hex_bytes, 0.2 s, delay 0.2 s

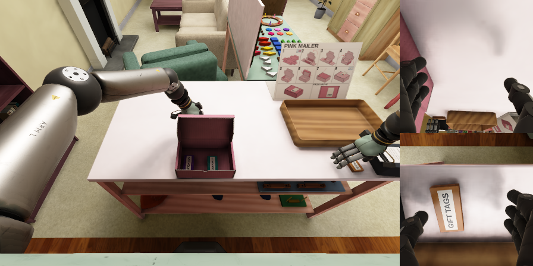R 634 641 357, 0 100 -1, -100 0 -8, 110, tips 0 -65 145, 23 63 147, 0 63 147, -23 63 147. L 9 621 534, 46 89 0, 2 -1 100, 109, tips 0 64 145, 23 -63 147, 0 -63 147, -23 -63 147. Base. Head 0 52. Camera 1484, 0 79 62, 100 0 0

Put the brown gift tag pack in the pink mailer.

8037FF8738008008001F280080080080080080080080080080080080080080080080080080021A800800800800800800800800800800800800800800800800800
